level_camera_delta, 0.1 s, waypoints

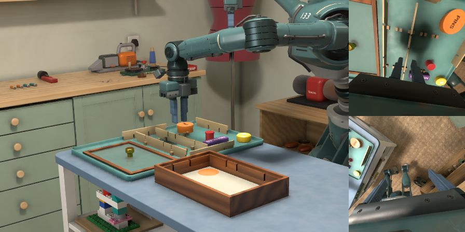R 207 173 2057, 0 100 0, 7 0 100, 110. L 2 404 1619, 0 100 -1, 84 0 55, 23. Base. Camera 495, -1 24 97, 100 3 0

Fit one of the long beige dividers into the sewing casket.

R500500500 L499502500500495500500 B500500500
